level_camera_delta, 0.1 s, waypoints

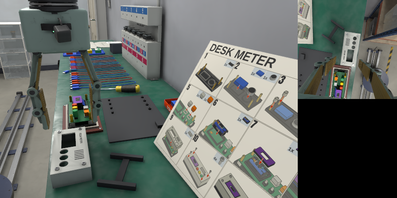R -187 251 475, -1 100 2, -95 0 -33, 98. Base. Camera 346, 1 40 92, 100 -1 0

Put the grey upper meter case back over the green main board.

R507506465498501500500 B500500500
